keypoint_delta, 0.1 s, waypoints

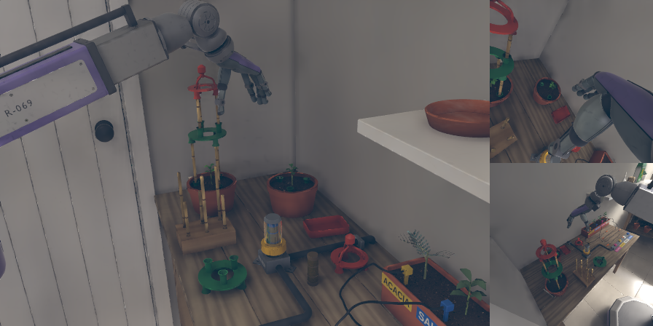R -27 272 1048, 0 100 0, 72 0 69, 93, tips 15 -10 122, 21 103 119, 4 105 123, -13 105 119, -28 102 98. Base. Camera 639, -2 37 93, 100 5 0

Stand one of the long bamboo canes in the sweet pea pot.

R443592522496499503503499496t500500500 B500501501
